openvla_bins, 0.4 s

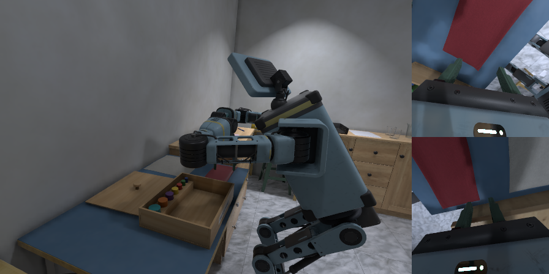R 58 96 1189, -5 97 26, -93 -14 34, 36. L 90 147 986, -5 96 26, 100 6 -1, 80. Base. Camera 462, 5 -97 -25

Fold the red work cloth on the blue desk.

62 117 150 128 128 128 84 129 120 143 130 75 114 183 128 128 128
